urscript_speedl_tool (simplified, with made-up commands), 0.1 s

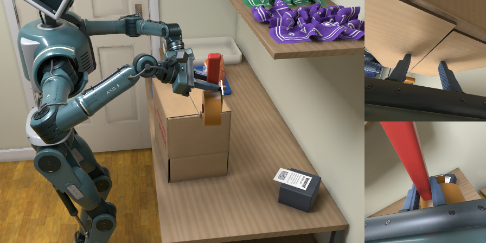R 83 554 1103, 92 36 16, 3 35 -94, 22. L 1 729 1476, 25 73 -64, 93 0 37, 56. Base. Camera 1828, -1 53 85, 100 1 0

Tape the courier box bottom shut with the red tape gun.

right: speedl(in_tool([-0.021, -0.086, 0.000, 0.27, -0.09, -0.64]), a=5)
right: rq_move(252)
left: speedl(in_tool([0.000, 0.000, 0.000, 0.00, 0.00, 0.00]), a=5)
left: rq_move(125)
set_base([0.000, 0.000, 0.00])
